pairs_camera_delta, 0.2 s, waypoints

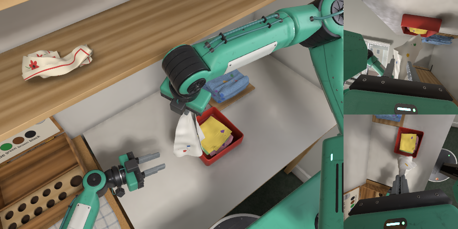R 37 -14 646, 5 34 94, 86 46 -22, 2. L -43 155 791, 90 -26 35, -42 -72 55, 35. Base. Camera 938, -7 -58 -81

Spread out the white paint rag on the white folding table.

R: position x=+0 y=+0 z=+0 grip=-1 | L: position x=+11 y=-6 z=+8 rotation rx=+0.5 ry=+1.2 rz=+1.2 | base forward=+0 left=+0 turn_left=+0.0
